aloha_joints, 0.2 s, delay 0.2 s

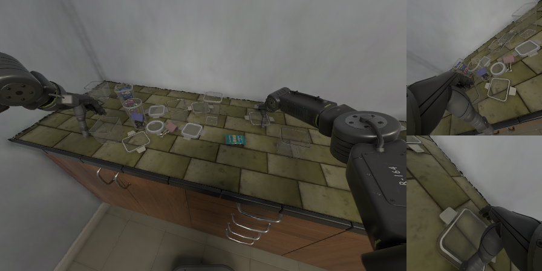R joints 89 29 -112 45 87 -39 30, 735 -288 8, 1 -1 -100, 100 -8 1, 81, tips 13 -28 92, 18 107 92, 3 108 93, -11 108 90, -25 103 72. L joints 131 77 -117 119 80 -70 43, 485 327 194, 0 0 -100, -100 0 0, 81, tips 13 10 103, 18 -89 104, 3 -90 105, -11 -90 102, -24 -88 86. Torso joints 723. Base. Head 0 45. Camera 136 0 486, 71 0 -71, 0 -100 0
[2.295, 1.351, -2.037, 2.076, 1.388, -1.223, 0.754, 1.00, 0.013, 0.010, 0.103, 0.018, -0.089, 0.104, 0.003, -0.090, 0.105, -0.011, -0.090, 0.102, -0.024, -0.088, 0.086, 1.555, 0.502, -1.949, 0.785, 1.514, -0.683, 0.520, 1.00, 0.013, -0.028, 0.092, 0.018, 0.107, 0.092, 0.003, 0.108, 0.093, -0.011, 0.108, 0.090, -0.025, 0.103, 0.072, 0.723, 0.000, 0.000, 0.000, -0.003, 0.782]

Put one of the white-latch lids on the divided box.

[2.295, 1.351, -2.037, 2.076, 1.389, -1.223, 0.754, 1.00, 0.013, 0.010, 0.103, 0.018, -0.089, 0.104, 0.003, -0.090, 0.105, -0.011, -0.090, 0.102, -0.024, -0.088, 0.086, 1.542, 0.496, -1.947, 0.775, 1.511, -0.674, 0.519, 1.00, 0.013, -0.026, 0.094, 0.018, 0.104, 0.094, 0.003, 0.105, 0.095, -0.011, 0.105, 0.092, -0.024, 0.101, 0.075, 0.723, 0.000, 0.000, 0.000, -0.003, 0.782]
